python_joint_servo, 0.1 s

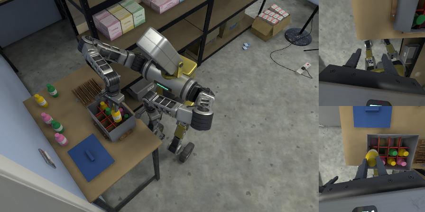R joints 135 44 -104 120 -65 87 -109, 360 -146 277, 21 0 -98, 2 -100 0, 25. L joints 131 19 -106 127 -57 68 -113, 260 30 190, 0 0 -100, -48 -87 0, 60. Torso joints 416. Base. Camera 714 424 1295, -42 -32 -85, -58 82 -2
right.servo_j([2.362, 0.769, -1.821, 2.100, -1.132, 1.510, -1.895])
right.gripper.move(0.025)
left.servo_j([2.287, 0.339, -1.844, 2.212, -1.002, 1.195, -1.980])
left.gripper.move(0.060)
torso.move(0.416)
base.move(0.000, 0.000, 0.000)

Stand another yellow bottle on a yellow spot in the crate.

right.servo_j([2.333, 0.777, -1.875, 2.153, -1.192, 1.444, -1.869])
right.gripper.move(0.021)
